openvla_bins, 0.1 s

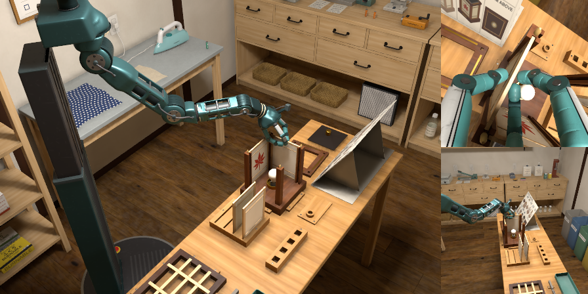R 254 -21 1871, 55 79 27, -58 60 -55, 13, tips 0 -19 153, 11 6 151, -11 6 151. Base. Camera 1407, -5 -77 -63

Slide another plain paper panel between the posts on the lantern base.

128 128 128 128 128 128 47 128 129 128 128 128 128 128 128 128 128 128 128
